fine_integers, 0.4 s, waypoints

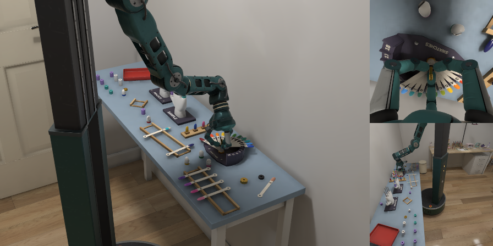R 358 232 812, 0 0 -100, -50 87 0, 11, tips 0 -14 137, 12 7 136, -12 7 137. Base. Camera 444 -1397 1870, -12 85 -50, 99 13 -1
35785,23198,81219,8058,-30344,19,1110,0,-1379,13667,1182,682,13605,-1222,706,13688,0,0,0

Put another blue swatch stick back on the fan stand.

35774,23186,81245,8307,-30272,19,1969,0,-1767,13657,1542,917,13601,-1658,926,13681,21,-1,3
